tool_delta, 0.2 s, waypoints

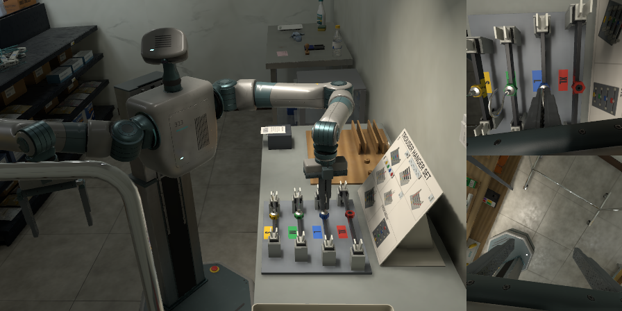R -509 691 978, 0 100 0, -97 0 -26, 128. L 233 852 1228, 0 100 0, 100 0 3, 3. Base. Camera 974, -4 47 88, 100 8 0

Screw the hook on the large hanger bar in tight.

R500500500500500500500 L500500501500500514497 B500500500
